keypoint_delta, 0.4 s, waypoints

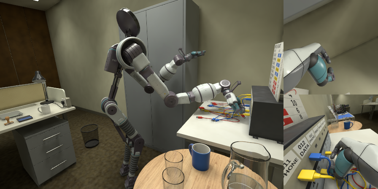R 690 412 920, 49 75 -45, -71 3 -71, 0, tips 25 45 132, 27 73 135, 9 54 88. L 592 -29 1350, 79 -18 -59, -60 0 -80, 7, tips 24 -39 133, 26 -78 135, 9 -54 93. Base. Camera 1251, -2 24 97, 100 7 0

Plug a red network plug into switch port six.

R502502501505501506491501493t499490501i499503500m500500505 L501501500503500503497500496t500499500i500500500m500501500 B500500500
